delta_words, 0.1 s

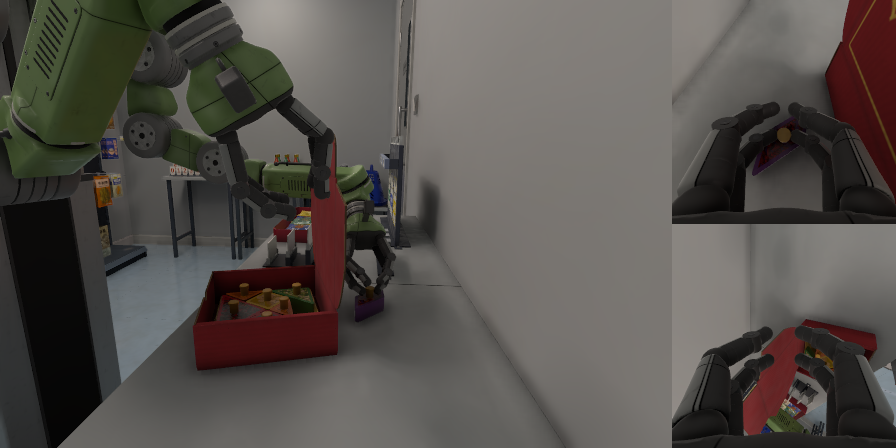R -39 54 384, 44 85 29, -85 50 -17, 24, tips 18 -20 146, 18 20 147, -18 20 147, -18 -20 146. L 68 263 642, 11 66 -74, -99 0 -15, 8, tips 18 12 147, 18 -13 147, -18 -15 147, -18 16 147. Base. Camera 1083, 0 23 97, 100 -1 0

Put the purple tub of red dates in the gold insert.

R open 1t500500500i500500499m500500501r500500500 L right 0 close 8t500495500i500505500m500500499r500501500
